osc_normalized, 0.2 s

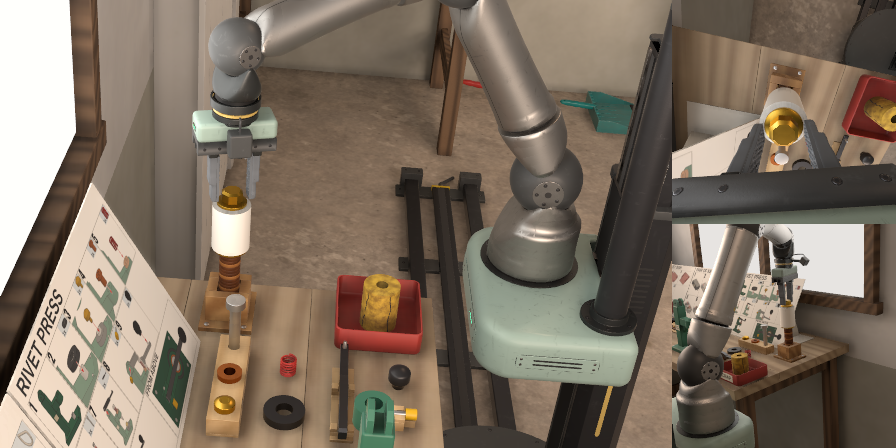R 530 197 222, 0 0 -100, -96 -29 0, 42. Camera 417 1569 1064, -2 -84 -54, -100 -2 8

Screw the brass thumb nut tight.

[0.001, 0.000, -0.002, 0.000, 0.000, 0.645, 0.23]
